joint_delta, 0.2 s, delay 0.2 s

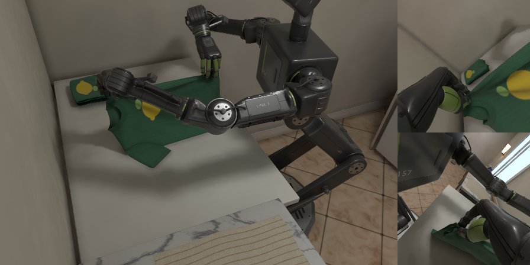R joints 78 45 -54 125 116 -73 -21, 299 -51 223, -4 18 -98, -20 96 18, 0, tips 15 35 125, 21 50 125, 9 51 127, -13 47 122, -27 49 109. L joints 86 13 -54 41 103 -71 -57, 659 26 224, 16 -31 -94, -19 92 -34, 0, tips 16 -33 124, 21 -48 125, 3 -47 125, -12 -46 122, -27 -48 109. Torso joints 318. Base. Camera 557 1024 899, -14 -74 -66, -99 17 2

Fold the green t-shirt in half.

R526508549462567473492500t506540480i498480490m496486493r500500500l500500500 L516488540490518516495500t504465484i498521490m502510494r500499500l500499500
